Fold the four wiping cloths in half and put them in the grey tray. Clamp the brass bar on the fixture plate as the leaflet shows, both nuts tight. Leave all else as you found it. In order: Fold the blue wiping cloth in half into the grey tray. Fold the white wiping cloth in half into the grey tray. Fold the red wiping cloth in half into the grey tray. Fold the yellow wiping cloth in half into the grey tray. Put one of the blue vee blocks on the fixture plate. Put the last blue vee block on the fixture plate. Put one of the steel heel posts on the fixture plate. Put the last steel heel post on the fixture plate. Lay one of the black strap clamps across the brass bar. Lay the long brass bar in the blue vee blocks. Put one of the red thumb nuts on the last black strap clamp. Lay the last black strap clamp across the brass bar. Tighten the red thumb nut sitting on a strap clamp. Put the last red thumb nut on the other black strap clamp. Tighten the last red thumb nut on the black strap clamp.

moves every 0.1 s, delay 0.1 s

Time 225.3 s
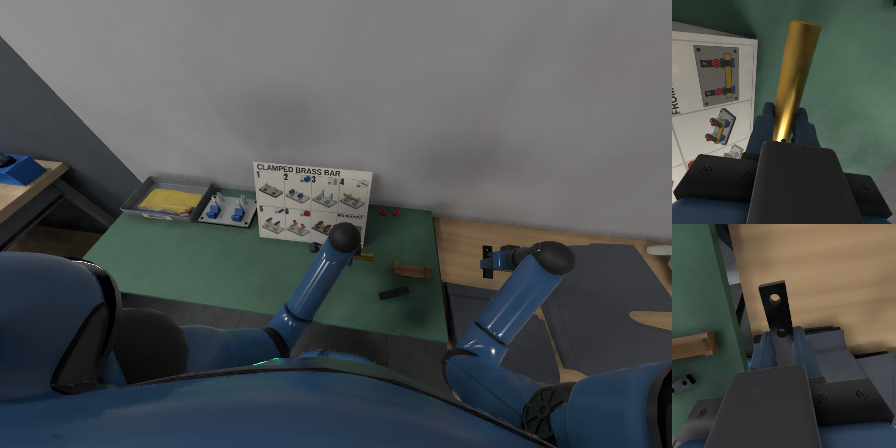C555 R623666326505593536599500486023e573649252 L509669336504595530486531406024e462651264 E509554

hold
hold
B500504500
B501511500
B502519500
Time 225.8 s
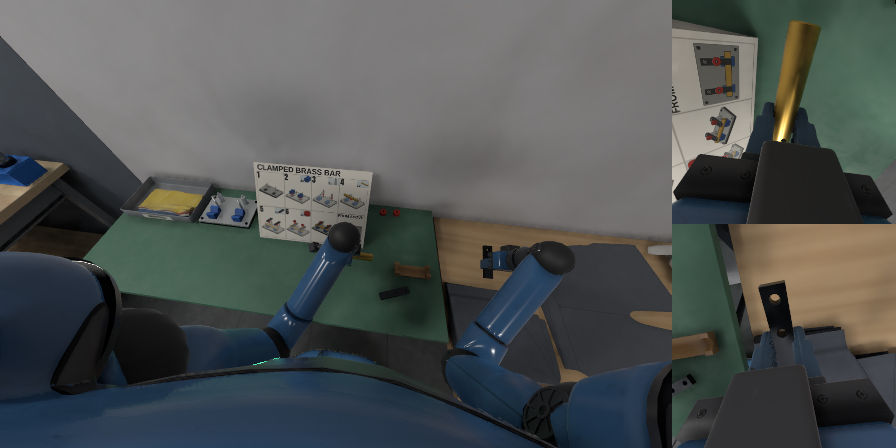C555 R623666326505593536599501486023e573649252 L508669337504595530486531406024e461651264 E509554

B503526500
B503533500
B504540501
B504546501
